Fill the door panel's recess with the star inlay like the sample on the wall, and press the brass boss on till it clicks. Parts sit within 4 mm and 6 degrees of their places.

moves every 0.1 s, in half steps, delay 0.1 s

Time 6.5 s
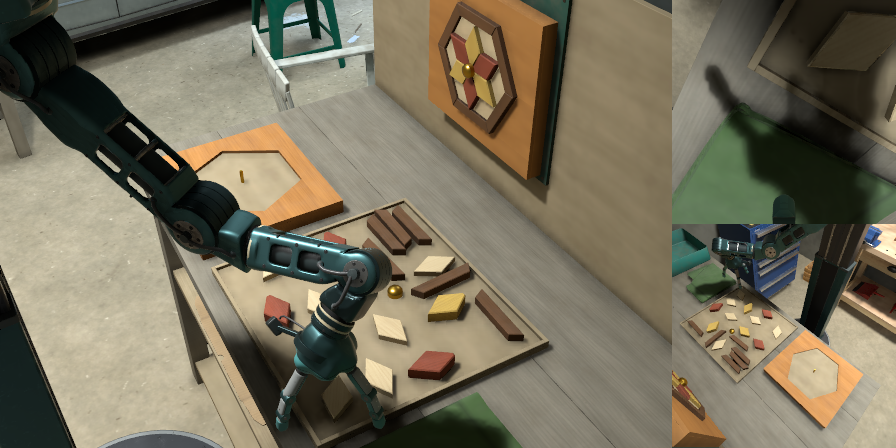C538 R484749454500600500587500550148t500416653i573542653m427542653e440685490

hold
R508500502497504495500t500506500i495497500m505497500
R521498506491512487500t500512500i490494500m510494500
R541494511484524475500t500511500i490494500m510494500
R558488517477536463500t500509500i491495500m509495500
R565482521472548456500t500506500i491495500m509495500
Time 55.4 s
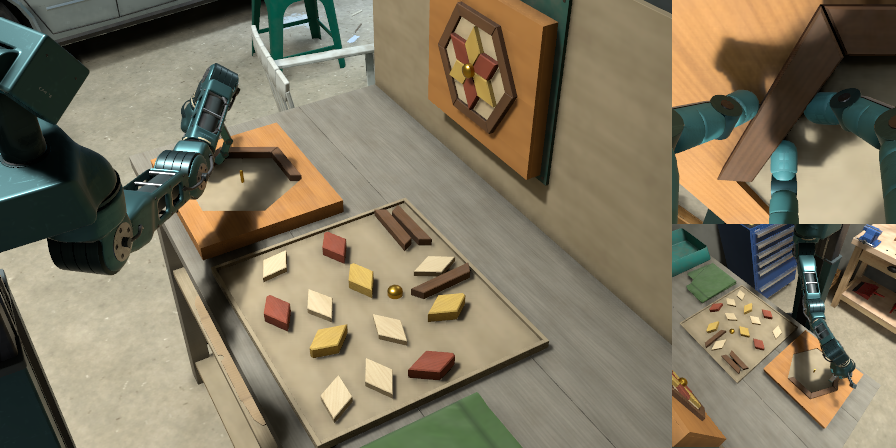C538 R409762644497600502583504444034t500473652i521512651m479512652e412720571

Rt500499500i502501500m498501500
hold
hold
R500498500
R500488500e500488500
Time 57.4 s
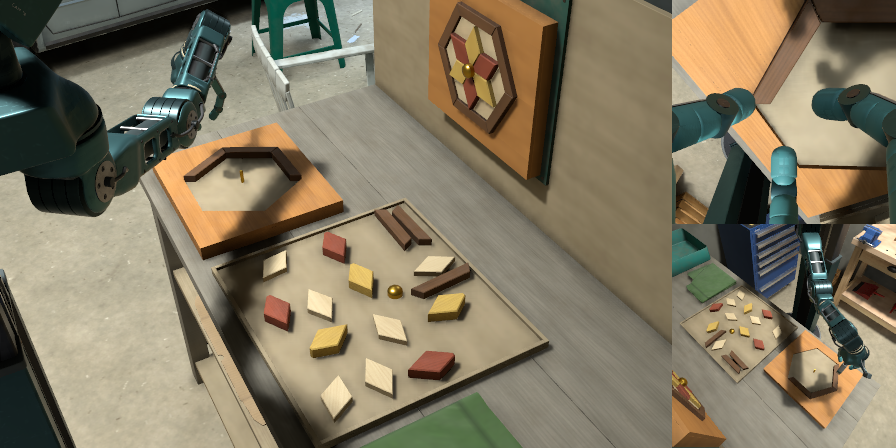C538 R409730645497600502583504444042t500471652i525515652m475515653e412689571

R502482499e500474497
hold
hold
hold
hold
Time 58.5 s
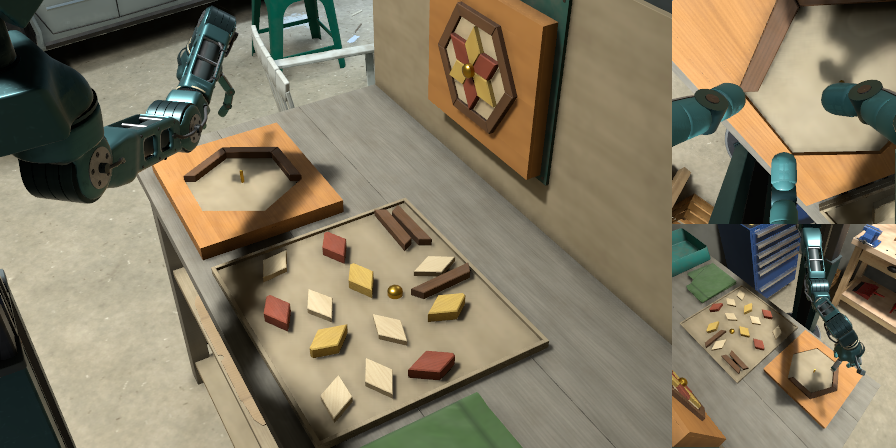C538 R418729638497600503576504435059t500462652i533519652m468519653e417698564

R600514414497538500500
R598514408497540500500
R594516406499540498500
R592516403499540498500
R589516400498540501500
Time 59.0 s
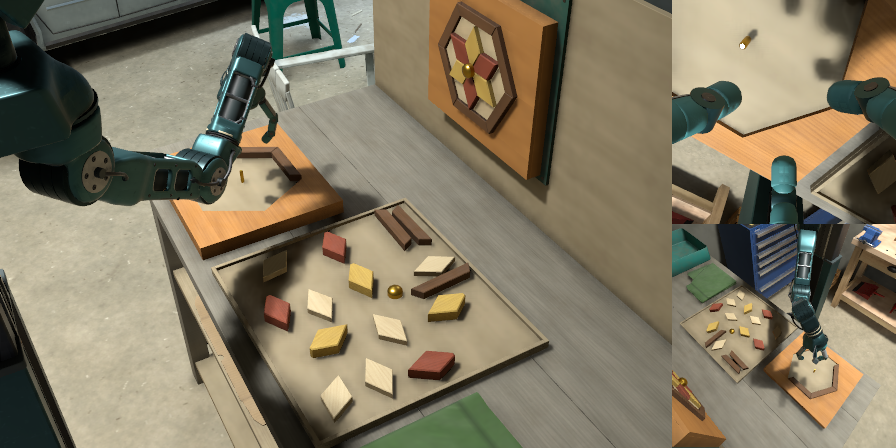C538 R443733615498600503550503413061t500461652i534520652m467519653e427714548

R587514397497540500500
R583516395497538500500
R580516391497538500500
R576516390499540498500
R572514388499540498500
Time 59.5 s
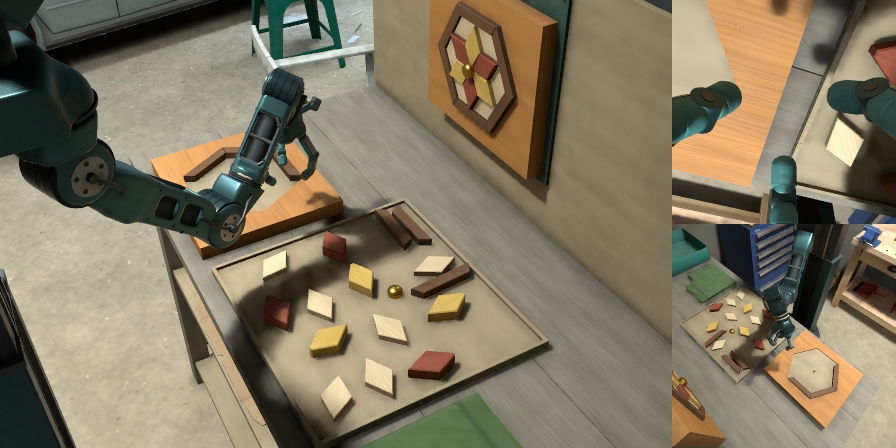C538 R465737588499600503517503401061t500461652i534520652m467519653e434724531

R570516385497540500500
R567516384497540500500
R563516382497540500500
R559516380497540500500
R555516378498542501500
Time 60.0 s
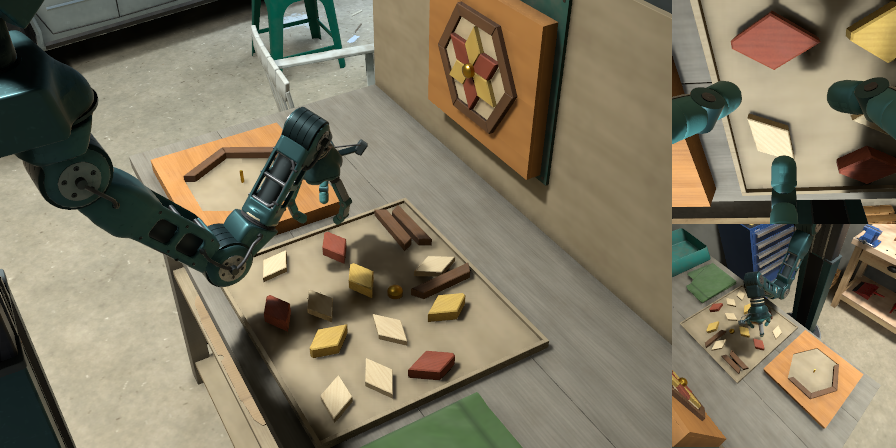C538 R482741558500600502481502402061t500461652i534520652m467519653e437729514

R551516377500542500500
R549516375499542498500
R545518373497542500500
R541516374497542500500
R537518372497544500500
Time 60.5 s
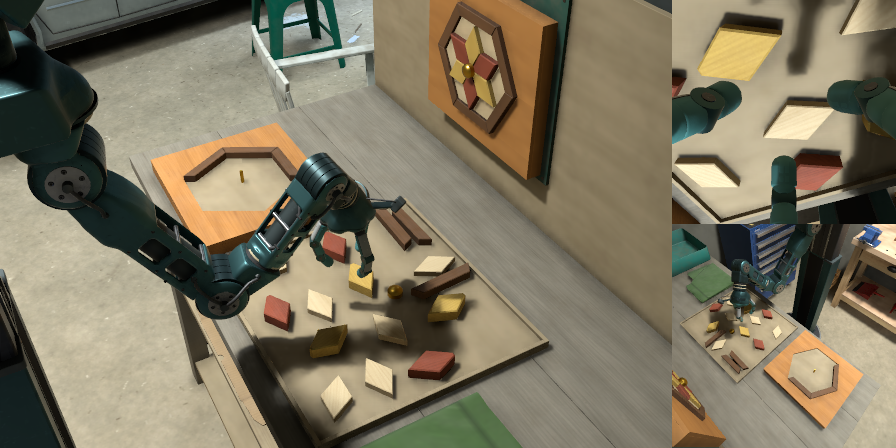C538 R494745526500600502446502416061t500461652i534520652m467519653e437733499

R533518370497544500500
R527518369498546501500
R524518372498544501500
R519526388497540500500
R514534408497532500500
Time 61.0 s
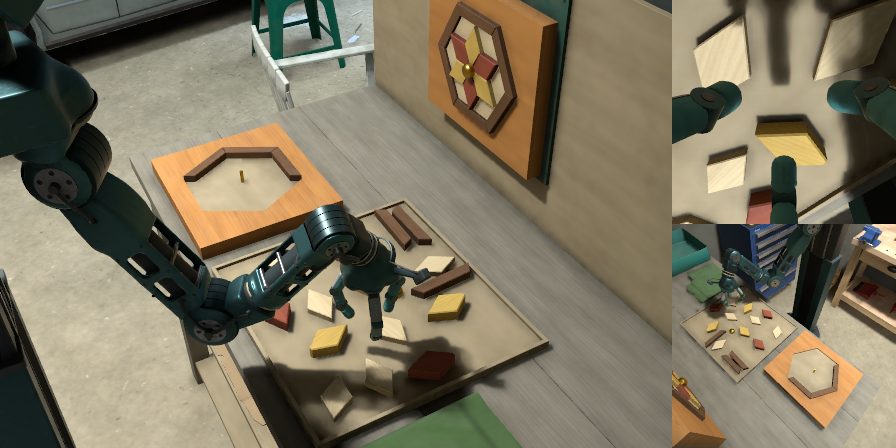C538 R502750492500600501418501443061t500461652i534520652m467519653e436733486

R507542444497520500500
R501542476
R500528497499502498500
hold
hold
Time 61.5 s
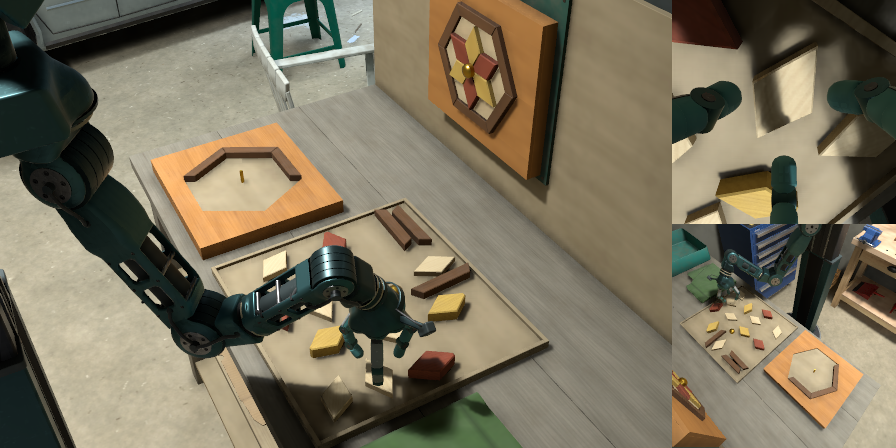C538 R503759482500600500411500454061t500461652i534520652m467519653e432735484

R500500500
R500502500
R499518498
R497534500
R497542500
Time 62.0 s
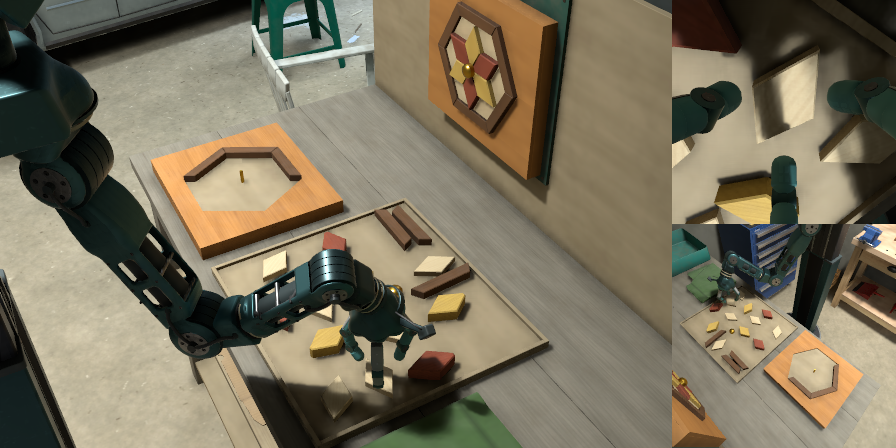C538 R503762482500600500411500454061t500461652i534520652m467519653e431736485

R500540500
R500526500
hold
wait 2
Rt500504500i496498500m505497500
hold
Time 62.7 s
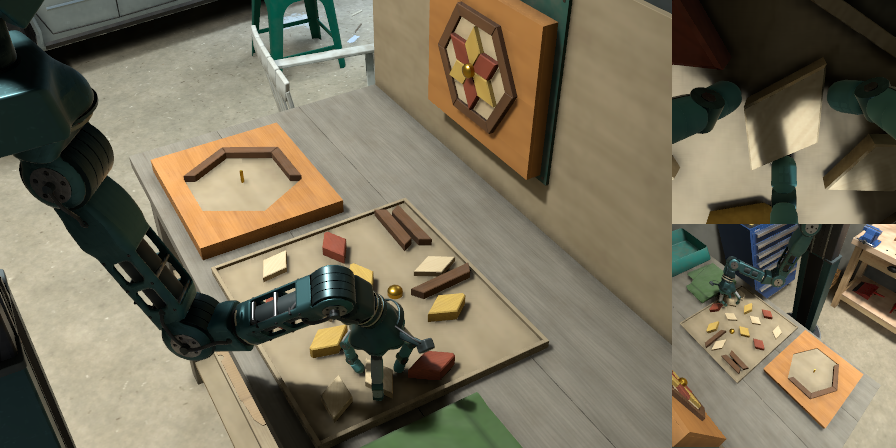C538 R503767482500600500411500454061t500461652i534520652m467519653e428737485

Rt500504500i496498500
Rt500501500i499499500m501500500
Rt500503499i496498499m505497498
Rt500506498i492495497m509495497
Rt500509498i489494497m512493496
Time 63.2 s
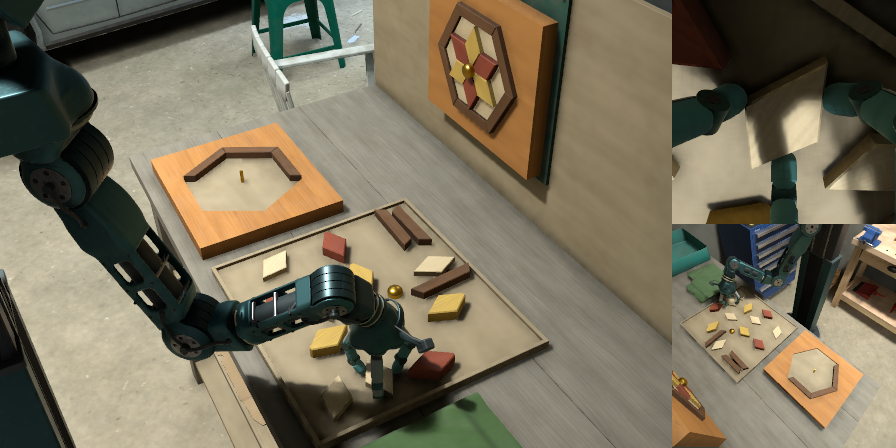C538 R503767482500600500411500454052t500465652i530517652m472516652e428737485

Rm510494497
R500488500t500509498m509495497
R500470500i492495497m508495497
R501446502494494499500t500509497i492495497
R502428503488482497500i492495497m508495497
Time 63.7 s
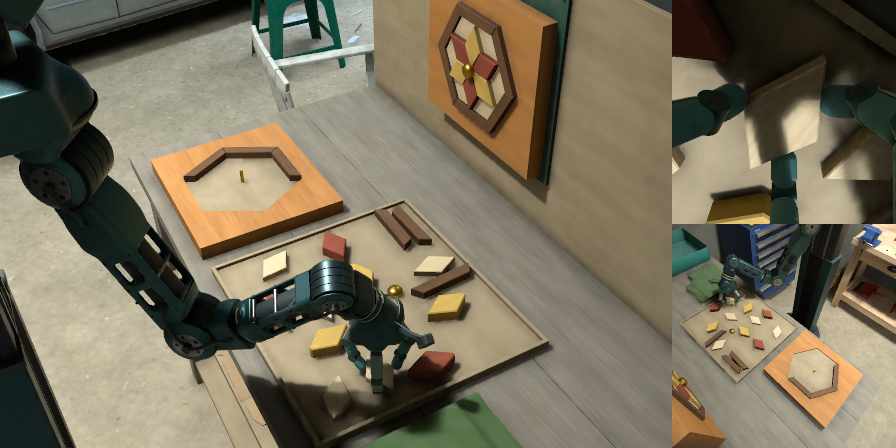C538 R503762482501600499412500453050t500465652i529517652m473516652e430736485

R506426508477466493500
R511440511467450487500
R515456519460440485500
R518466524459436484500i492494497m508494497
R521472530459434484500i492494497m507494497
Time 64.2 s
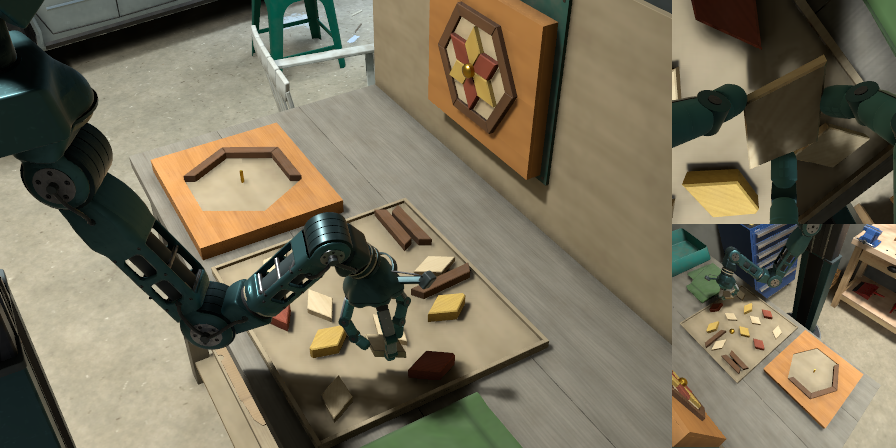C538 R507747485518595474439490421050t500465652i529517652m473516652e436734489

R524472534458432482500i493494497m507494497
R525468541460432481500i493494497m507494497
R525466549460432481500i493494497m507494497
R526466556462432481500i493493497m507494497
R525466564462432481500i493493498m507494498
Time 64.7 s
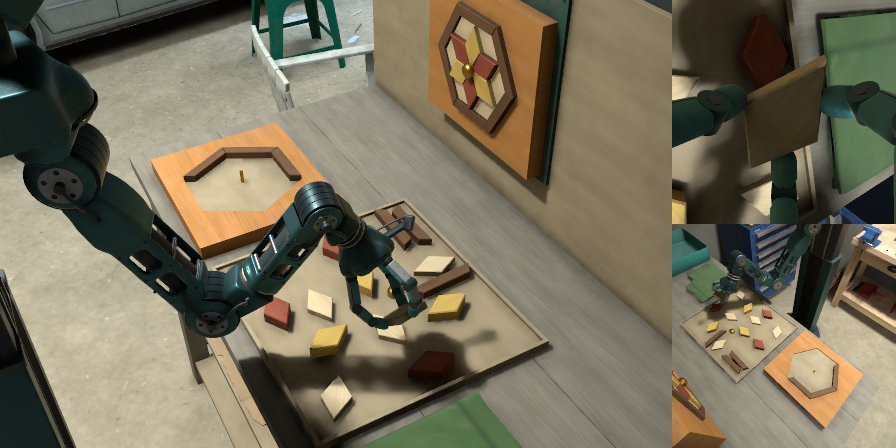C538 R514739496552577464489464407050t500465652i529517651m473516652e435734496

R524464573464432480500i493493498m507494498
R520464581464430480500i493493498m507493498
R518464588466430479500i493493497m507493497
R513466594464430477500i493493497m507493497
R506468599466430476500i493493497m507493497
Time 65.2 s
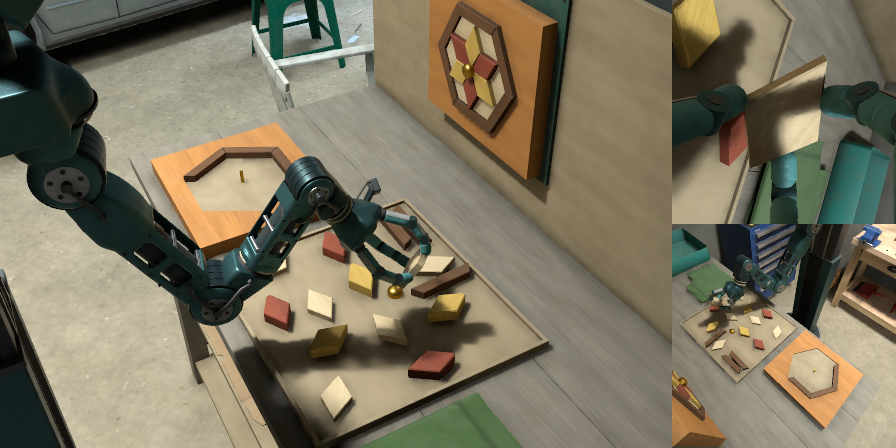C538 R520729518582555484531434431050t500465652i529517652m473516652e434734503

R500470607467430477500i493493497m507493497
R495472611467430477500i494493497m506493497
R489476615469428476500i494493497m506493497
R482480616469428476500i494492497m506493497
R474482619469428476500t500510497i494492498m506493497
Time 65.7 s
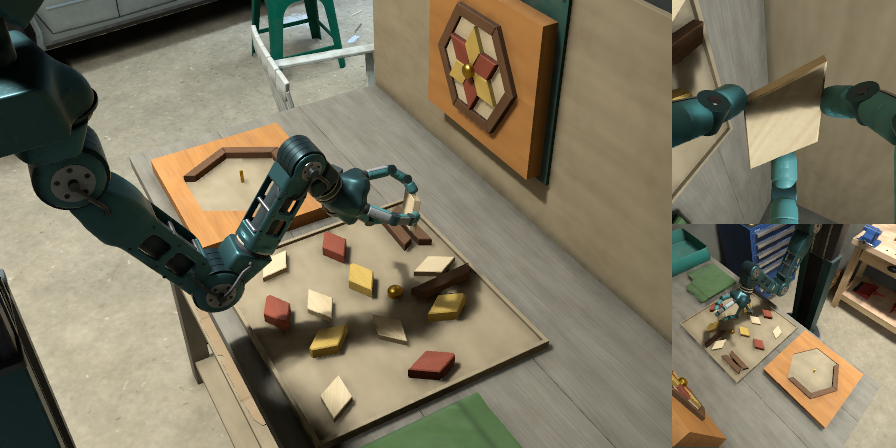C538 R518722547589538526544413479050t500465652i529517651m473516652e434733510

R467486620470428475500i494492498m506493498
R461490619470430475500i494492498m506493498
R454496617471430472500i494492498m506493498
R448498615471428472500i494492498m506493498
R442504611472428474500i494492497m506493497
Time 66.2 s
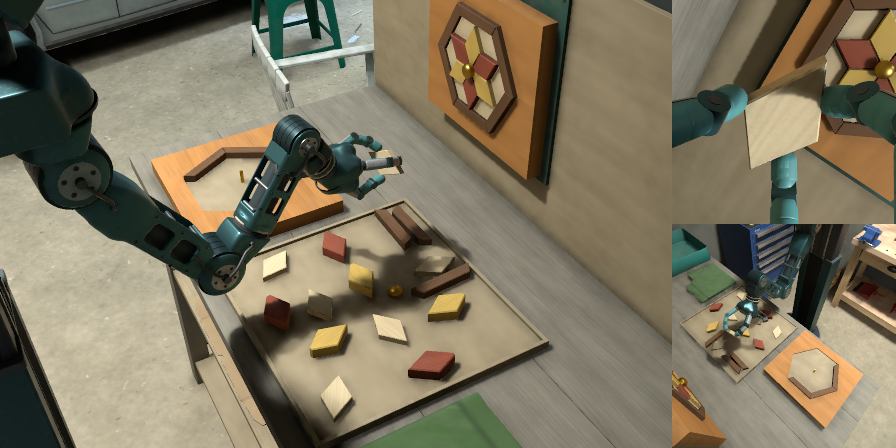C538 R507720579567533567520406526050t500465652i529517652m473516652e433730518

R439506607472430474500i494492497m506493497
R435512602472430471500i494492497m506493497
R430516598472428471500i494492498m505493498
R426518591472428471500t500509497i494492498m505493498
R424522585473430468500i494492498m505493498
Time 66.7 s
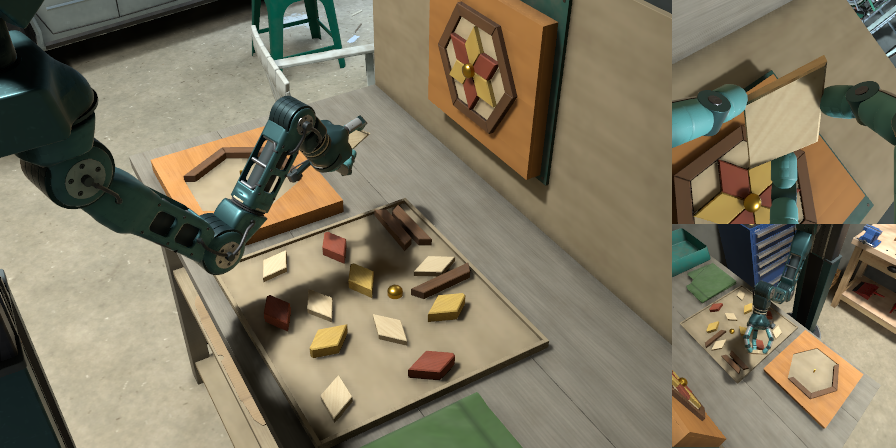C538 R489723606525541588473416547050t500465652i529517652m473516652e432726528

R426526578473432468500i494492498m505493498
R424530572473430468500i494492498m505493498
R427530565473430468500i494492498m505493498
R428532557474430467500i495492498m505493498
R431534551474432467500i495492498m505493498
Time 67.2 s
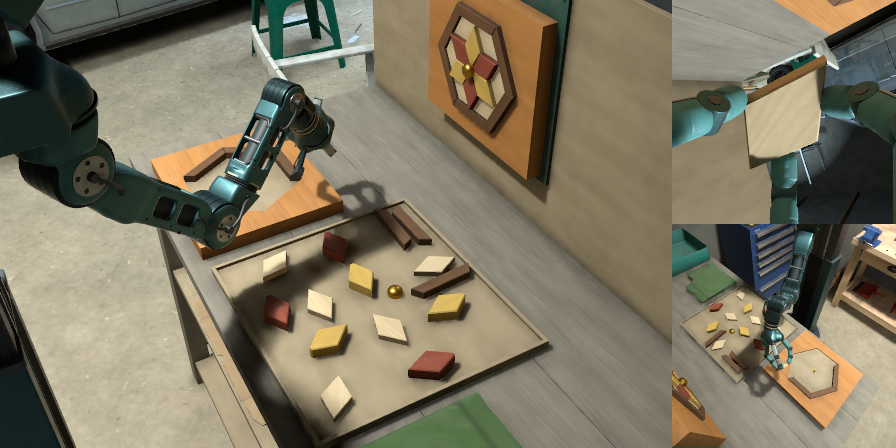C538 R469732624487560579425442532050t500465652i529517652m473516652e430721539

R432536546474432467500i495492498m505493498
R436536542476432466500i495492498m505493498
R440536537476432463500i495491498m505493498
R445534530476432463500t500510497i495491497m505492498
R448532528476432463500i495491497m505492498
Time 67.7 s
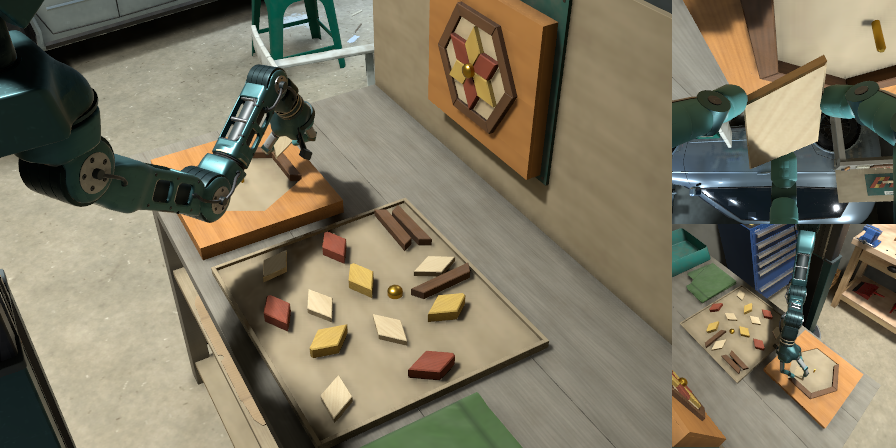C538 R452742634470583548405472488050t500465652i529517652m473516652e424714550

R454530526476434463500i495491498m505492498
R459528525478434462500t500509498i495491498m504492498
R460524524478432462500i495491498m504492498
R464522523479434460500i495491498m504492498
R469520522480438462500t500510497i495491498m504492498
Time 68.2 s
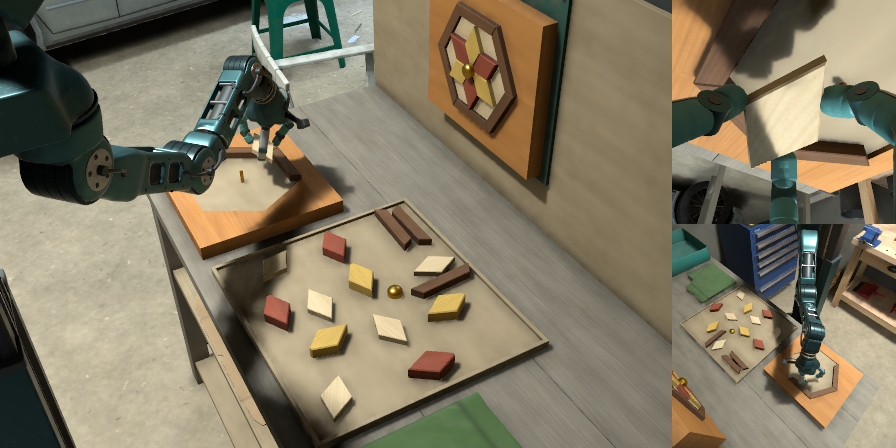C538 R442749639482598513422494438050t500465652i529517652m473516652e417706560

R475522520484446467500i495491498m504492498
R483526514489460476500i495491498m504492498
R491536507493476485500i495491497m504492498
R497532502497490492500i495491497m504492498
R500518500t500509497i495491497m504492498
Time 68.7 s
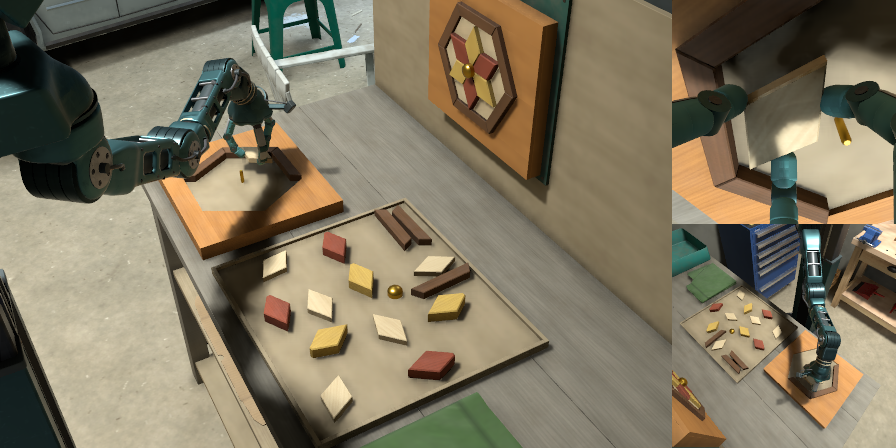C538 R438757642500600500444500417050t500465652i529517652m473516652e412702563

Ri495492498m504492498
R500500500i495492498m504492498
Ri495492498m504492498
Ri495491498m504492498
R499504498502500499500i495491498m504492498
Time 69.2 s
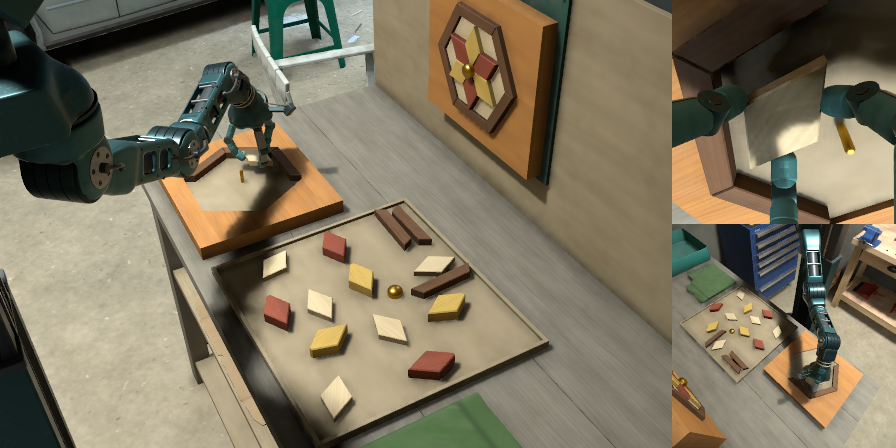C538 R438757642500600500444500417050t500465652i529517652m473516652e412702563

R498510497503498498500i495491498m504492498
R496518498t500510497i495491498m504492498
R497522500503498500500i495491498m504492498
R500524500i495491498m504492498
R502520499i495491498m504492498
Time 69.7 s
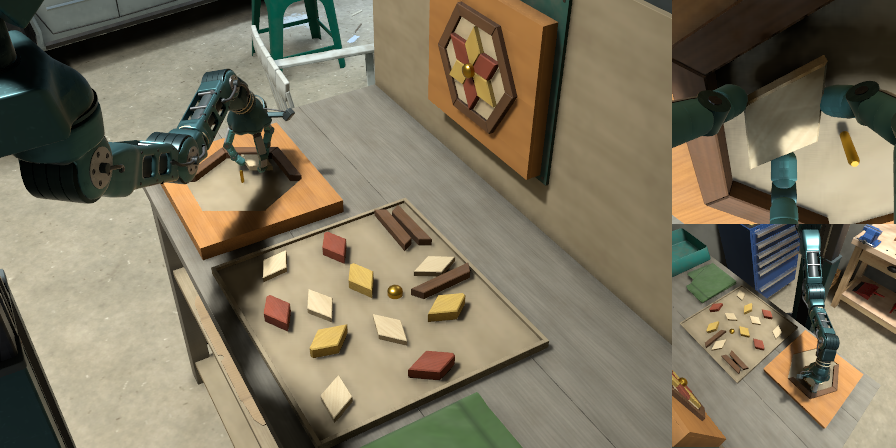C538 R438762642501600502445502416050t500465652i529517652m473516652e412705562

R501510502i495491498m504492498
R500504500i495491498m504492498
Ri495491498m504492498
Rt500509497i495491497m504492498
Ri495491497m504492498
R500500500t500505499i497496499m502496499
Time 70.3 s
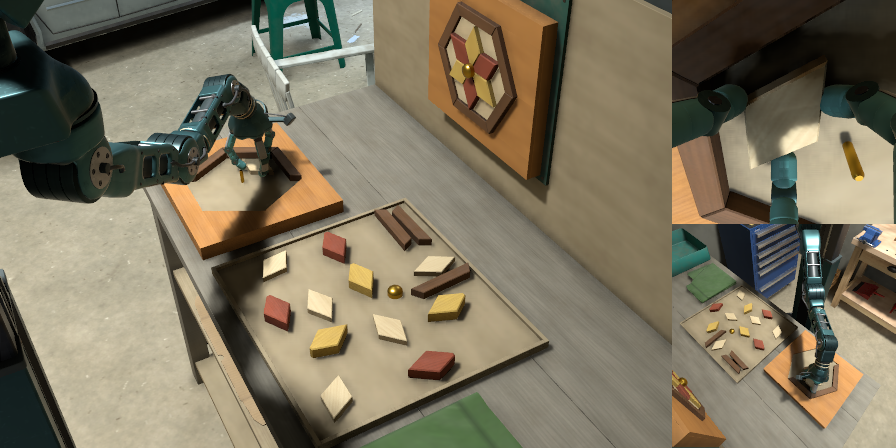C538 R438763642501600502445502416050t500465652i529517652m473516652e412705562

Rt500501500i500500501m501500500
Rt500499500i501501500m499500500
Rt500499500i501501500m498501500
Rt500498500i502501500m498501500
hold
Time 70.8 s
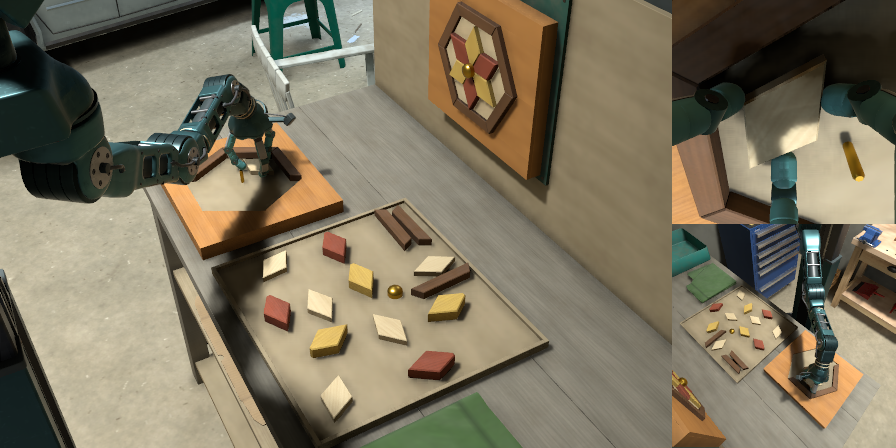C538 R438763642501600502445502416054t500463652i531518652m471517652e412705562

hold
Ri501501500m497502500
R500498500503500498500
R502496499509502493500i501501500
R500496497517502486500
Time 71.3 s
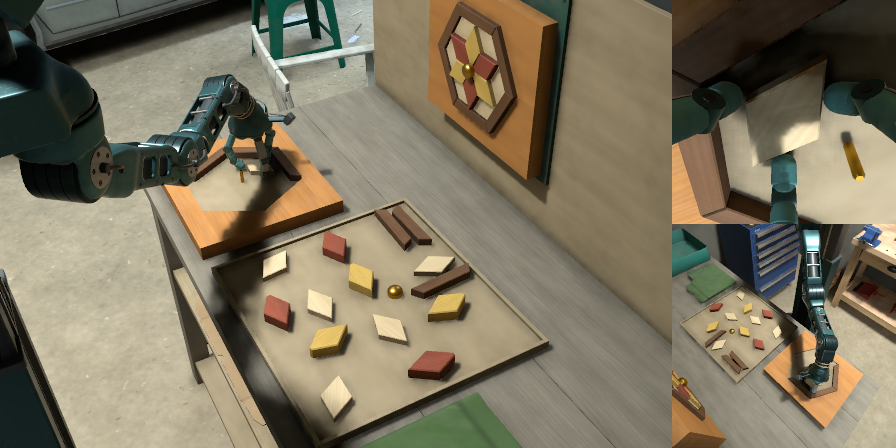C538 R438763642503600505445506417059t500462652i532519652m468519652e411707560

R499494496525502483500
R500494497526500482500
R504494502525500483500
R509496511519500488500
R513500520
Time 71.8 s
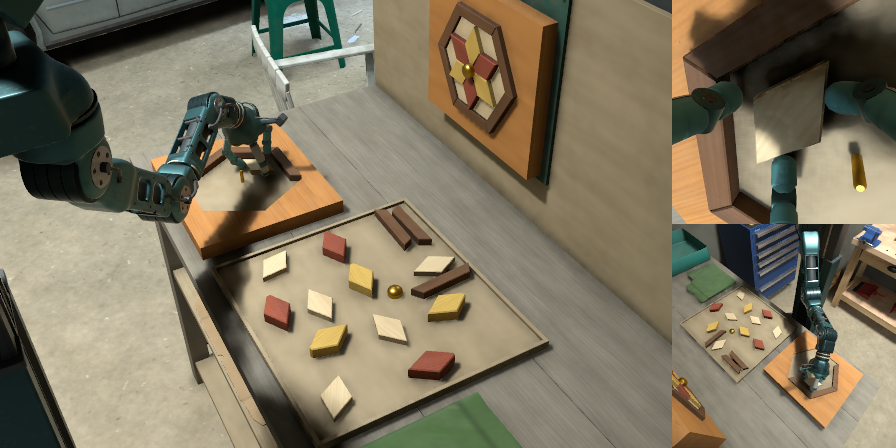C538 R439761643517595525447530421059t500462652i533519652m467519652e407720550

R517500525
R514500522
R510500515
R506500508
R504498505
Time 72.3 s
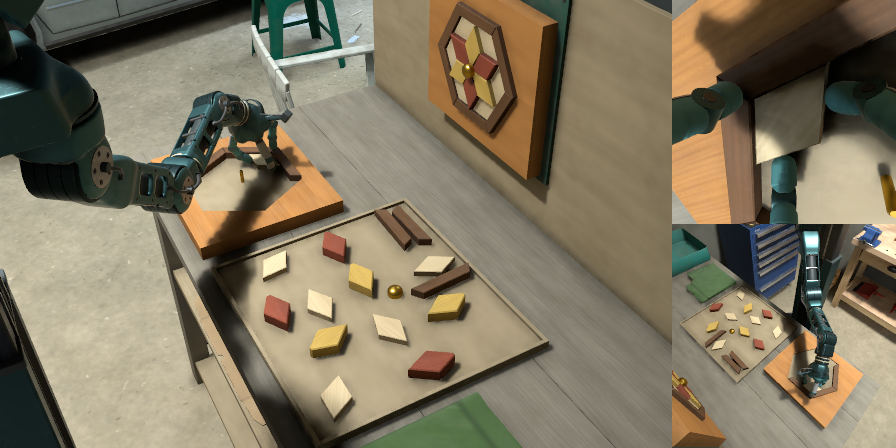C538 R442761648517595526447531421060t500462652i533519652m467519652e408715554

hold
R499498498
R497498492
R495498491
hold
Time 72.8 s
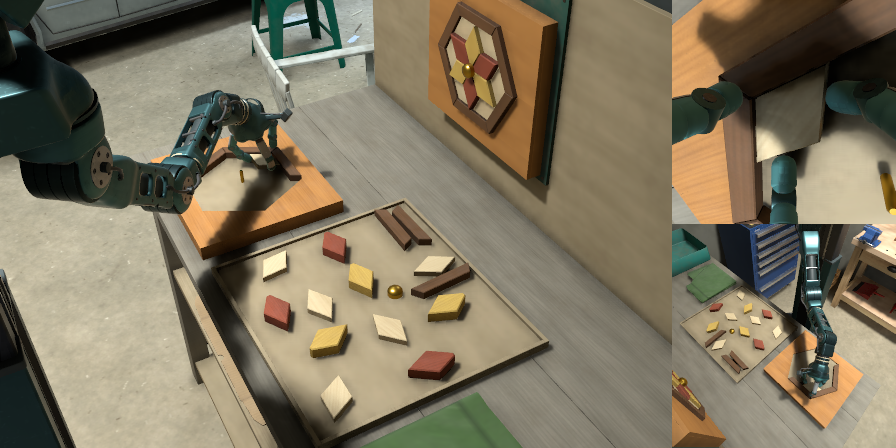C538 R442761647517595526447531421060t500462652i533519652m467519652e408716553

hold
hold
hold
R500482500t500494500i505503500m495503500
R502462499t500488500i510506500m490506500
R511452494500502500500t500484500i514508500m486508500
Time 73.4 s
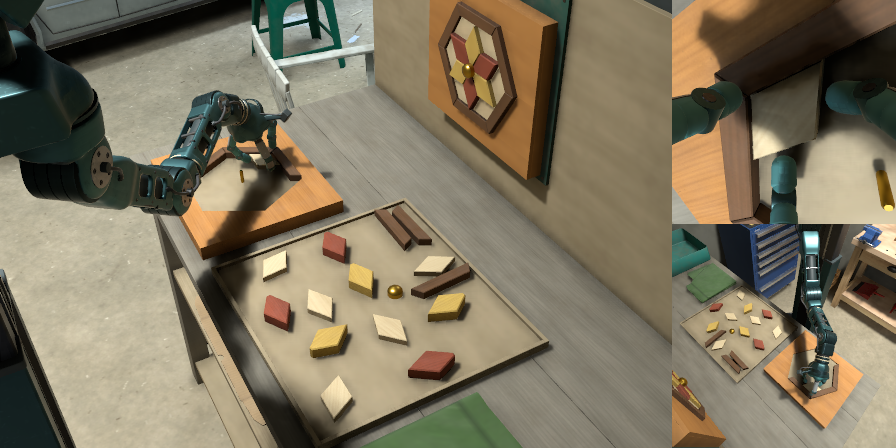C538 R441759647517595526447531421065t500459652i535520652m465520652e408716554

R523456484498506501500t500483500i516509500m484509500
R551472468498512501500t500483500i516509500m484509500
R577488450498516501500t500482500i516509500m484509500
R596500435497520502500t500482500i516509500m484509500
R604500429497522502500
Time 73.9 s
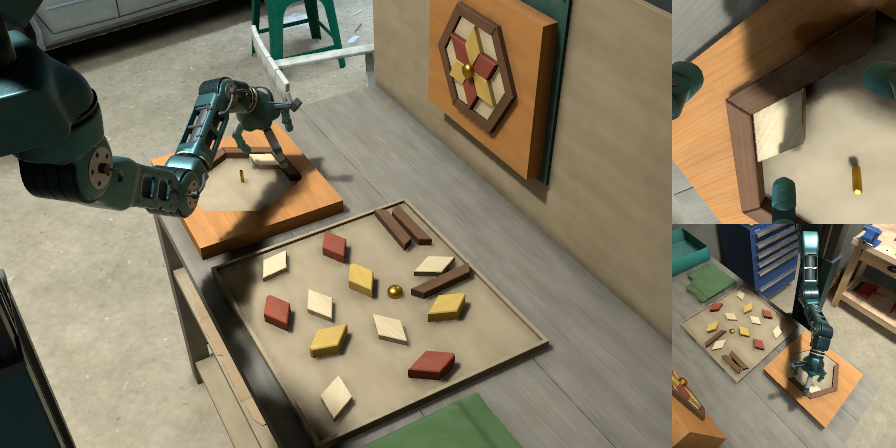C538 R453751639518595523440530426120t500431653i559534653m441534653e414718550

R607500426497524502500
R607500426497524502500
R607500426497524502500
R609500428497524502500
R609500428497524502500
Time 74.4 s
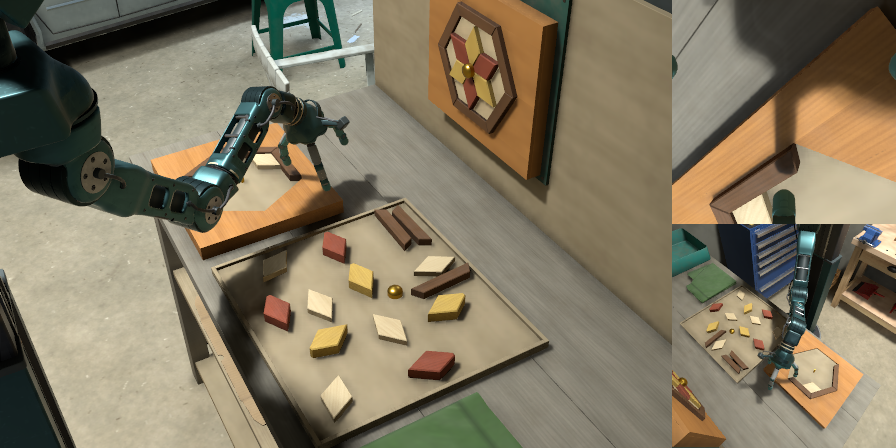C538 R481751620520596517425526439139t500422652i567539653m433539653e426719544

R607500426497524502500
R607500426497522502500
R607498429497522502500
R607500429497524502500
R605500430498524501500
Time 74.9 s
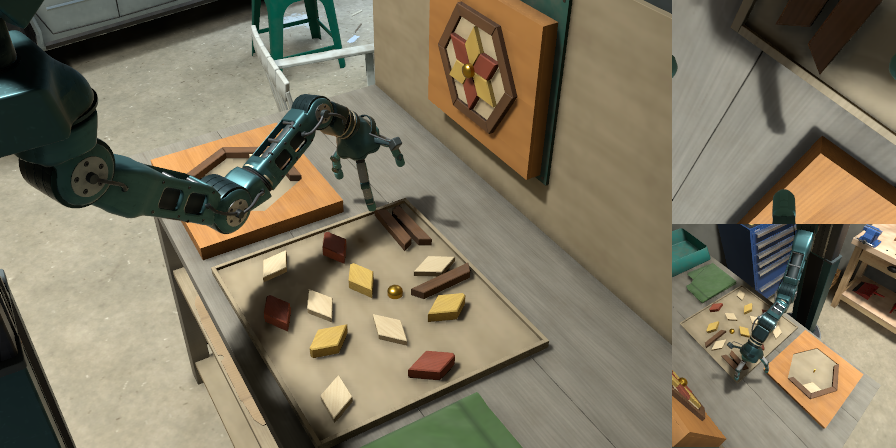C538 R509751601520597511413522455139t500422652i567539653m433539653e440713539

R592508436498520501500
R575516449498516501500
R545528470500510500500
R520532487
R503524498
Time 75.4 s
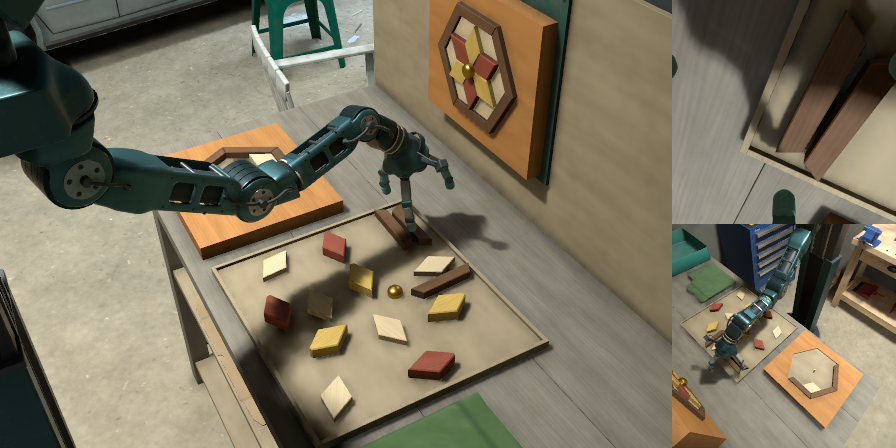C538 R528756588519598507407521468139t500422652i567539653m433539653e449707536

hold
hold
hold
R500512500
R500524500
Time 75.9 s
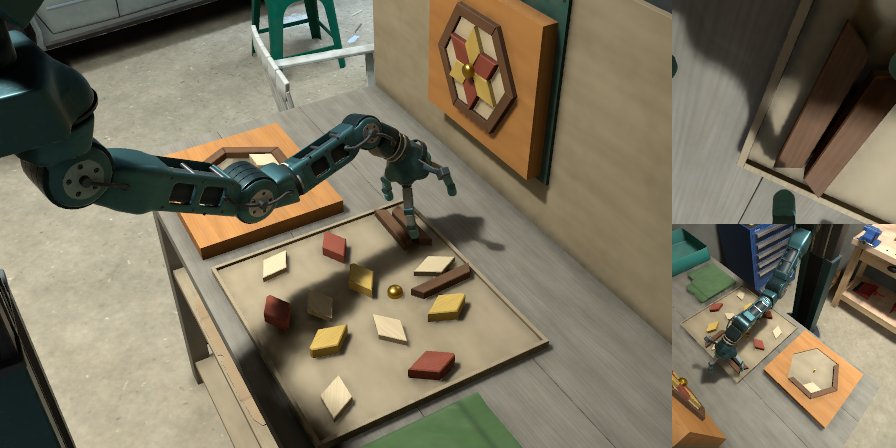C538 R528758588520598507408521468139t500422652i567539653m433539653e449707536

R497528500
R493524501
R483514498500496500500
R475504494500494500500
R471500489500494500500
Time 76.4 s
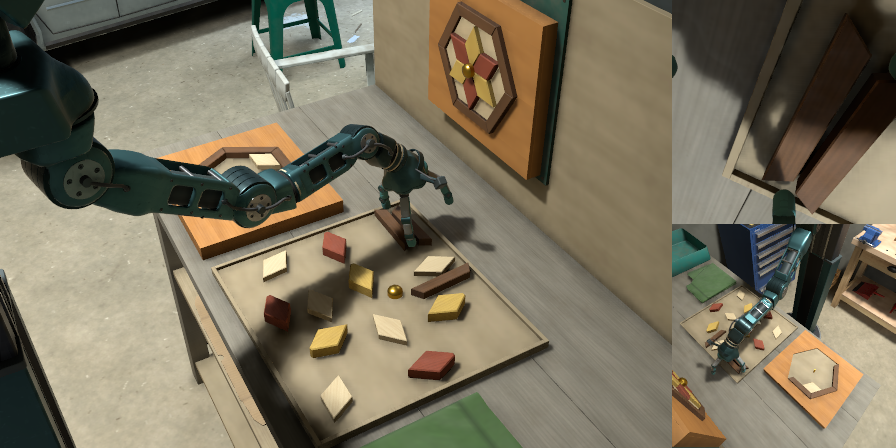C538 R525763587520598507408521466139t500422652i567539653m433539653e446711535

R473500485500496500500
R478500484500496500500
R484496490
R493486495
R499480498
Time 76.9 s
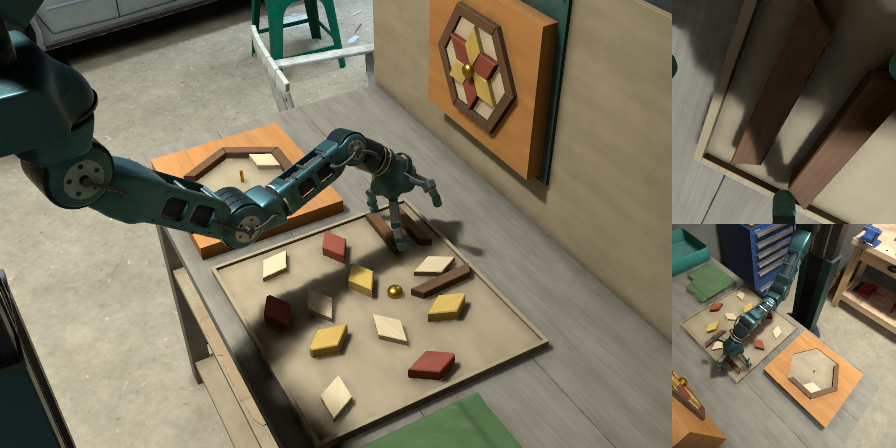C538 R520762584520598508409521464139t500422652i567539653m433539653e442718531

R500484500
R500494500
hold
hold
R500490500t500504500i499499500m502499500
R497480500500498503500t500510500i494496500m507496500
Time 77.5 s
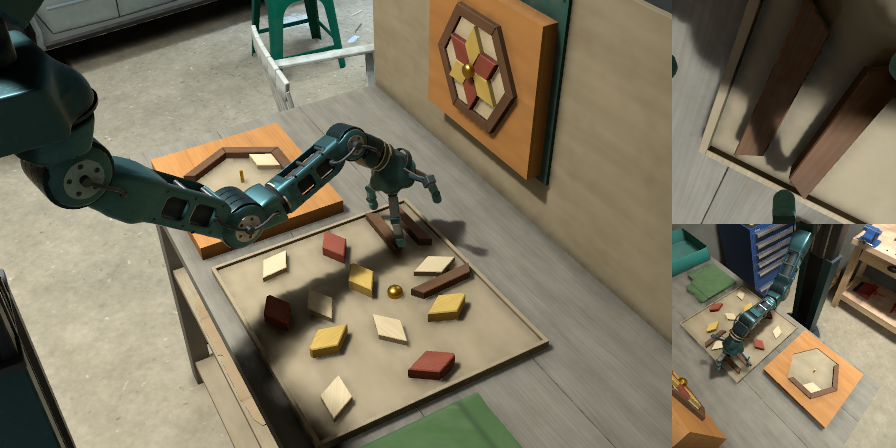C538 R520760584519598508409521464139t500422652i567539653m433539653e442717532

R486482495496498508500t500513500i491495500m510494500
R474494490494496515500i491495499m509495499
R460498485490494520500t500506500i491495500m509495500
R455498485490494523500t500503500i491495500m510494500
R463500488492496519500t500504500i490494500m511494500
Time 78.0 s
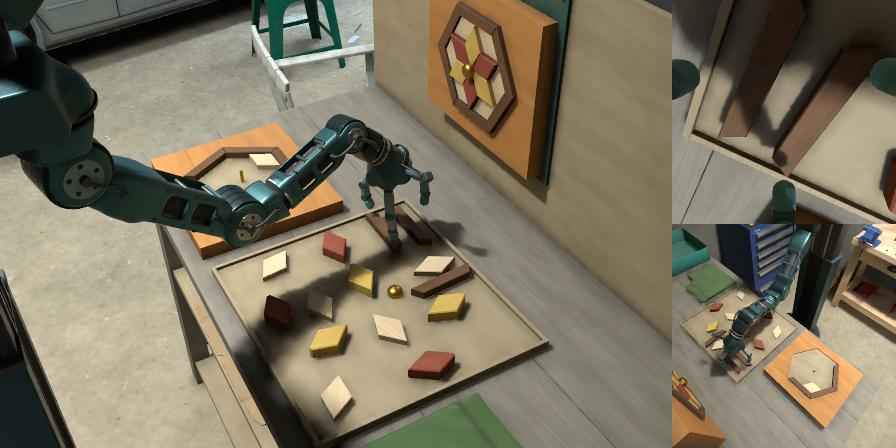C538 R513757582508600503409509460110t500436652i555532653m446531652e443716532

R475502491495496514500t500506500i490494500m510494500
R488502494496498508500t500508500i490494500m510494500
Rt500508500i490494500m510494500
Rt500508500i490494500m510494500
Rt500508500i489494500m510494500
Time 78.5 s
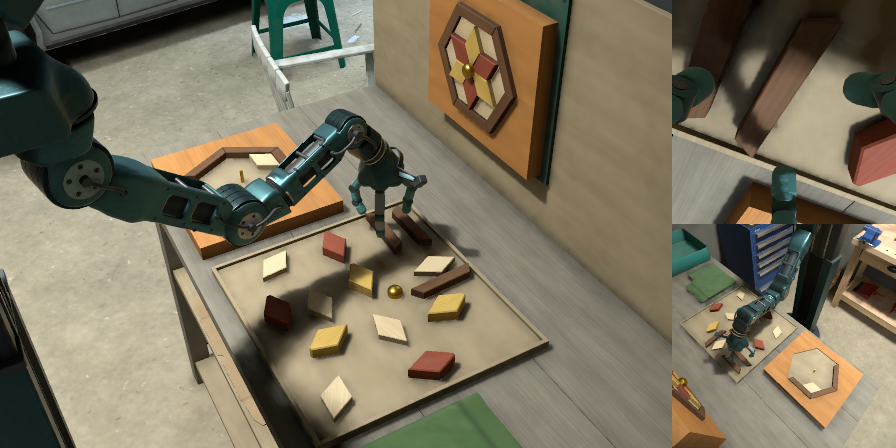C538 R509758580500600500409500458080t500446652i540523653m461522653e443716532

Rt500511500i489494500m511494500
Rt500512500i490494500m509495500
Rt500512500i495497500m505497500
Rt500512500i496498500m503498500
Rt500502500i496498499m504498499
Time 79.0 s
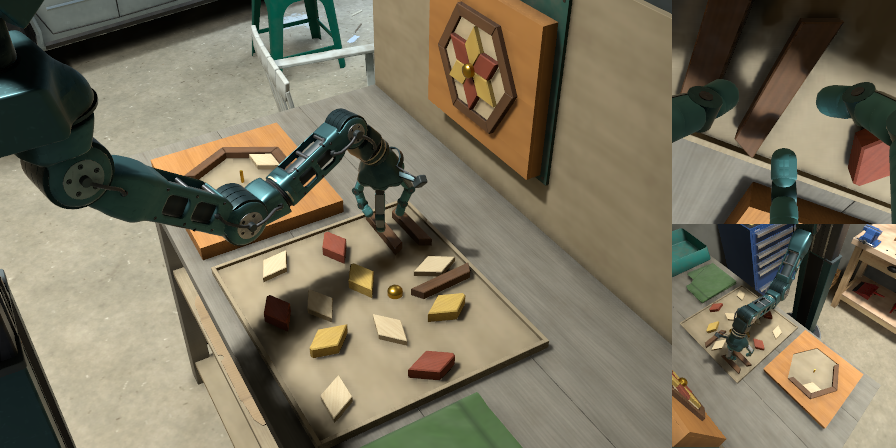C538 R509758580500600500409500458049t500463653i527516653m474515653e443716532

Rt500507498i488493496m512493496
Rt500504500i499500500m499500500
Rt500507498i494497498m505497498
Rt500501501i505503502m494503502
hold
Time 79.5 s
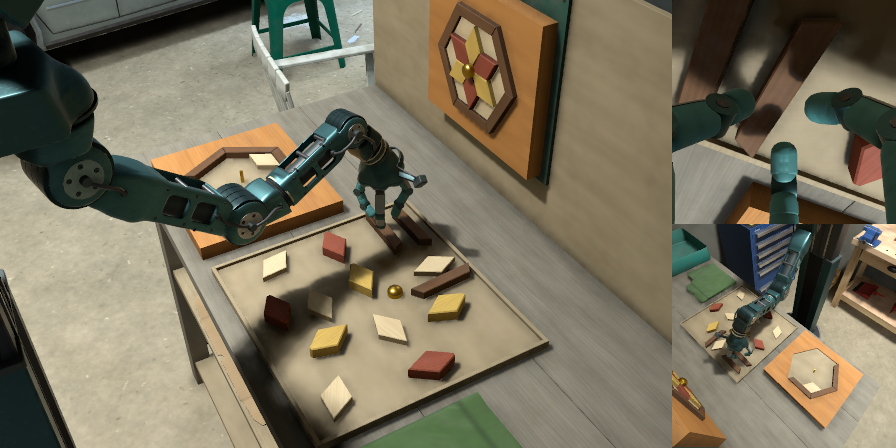C538 R509758580500600500409500458033t500472651i520512651m480512651e443716532

hold
R500514500
R500532500
R500544500
R500542500
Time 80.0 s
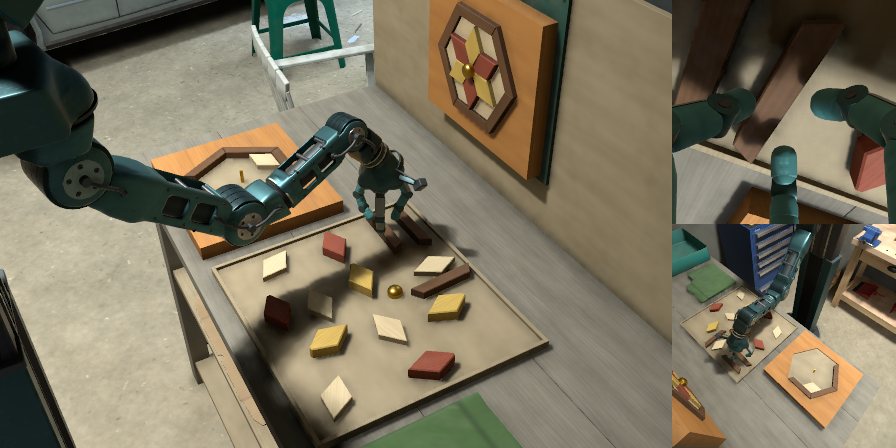C538 R509762580500600500409500458041t500471653i524514653m475514652e443717532

R500530500
hold
hold
hold
Rt500505500i496498500m504498500
